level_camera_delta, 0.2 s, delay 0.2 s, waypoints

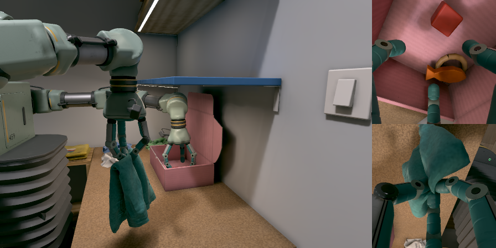R -139 169 525, 0 100 0, -100 0 3, 3, tips 0 -12 145, 8 4 143, -7 4 143. L -17 316 886, 7 100 2, 10 -2 99, 80, tips 0 48 147, 42 -24 146, -41 -24 146. Base. Camera 385, 0 17 99, 100 -1 0

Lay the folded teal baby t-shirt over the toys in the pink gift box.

R500500500500499500508t500519488i478488483m522488483 L487499515502534500501t500500500i500500500m500500501 B500500500
